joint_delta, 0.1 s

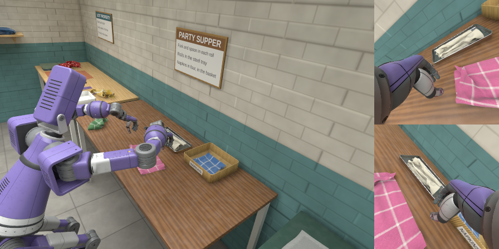R joints 125 38 -94 81 70 -56 38, 681 -155 117, 3 1 -100, 98 20 3, 25, tips 15 27 124, 21 67 125, 4 66 125, -12 67 122. L joints 116 39 -81 91 55 -71 54, 654 143 117, 3 0 -100, -100 2 -3, 26, tips 15 -26 124, 21 -68 125, 4 -67 125, -12 -68 122. Torso joints 341. Base. Camera -218 -1023 937, 70 55 -46, 64 -76 7

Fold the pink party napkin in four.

Rt500499500i500501500m500501500r500500501 L500500500499500500499501t500500500i499500500m501500500r500500500 B502466535
